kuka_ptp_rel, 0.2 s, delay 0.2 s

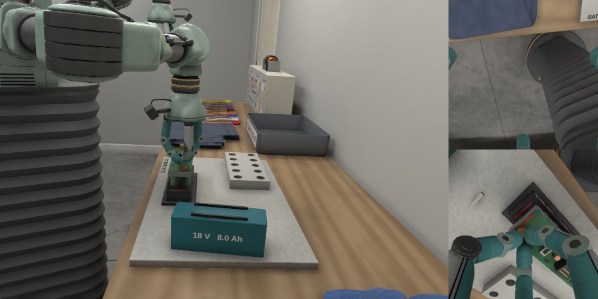R joints 81 83 -83 129 -127 109 110, 331 -396 122, 0 0 -100, 15 99 0, 6, tips 0 -9 144, 11 4 145, -10 7 145. L joints 115 28 -88 102 -108 122 -56, 440 103 331, 0 0 -100, 0 -100 0, 142, tips 0 82 147, 71 -41 147, -71 -41 147. Torso joints 398. Base. Camera 60 -1074 379, 46 83 -30, 88 -47 6

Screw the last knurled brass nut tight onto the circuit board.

R: PTP_REL {A1 4.71, A2 0.01, A3 -4.88, A4 0.16, A5 0.46, A6 -0.65, A7 18.72}
R: GRIP(0.0)
L: PTP_REL {A1 0.00, A2 -0.07, A3 0.24, A4 -0.17, A5 -0.20, A6 0.41, A7 -0.24}
SET_torso({t1 -1.4})
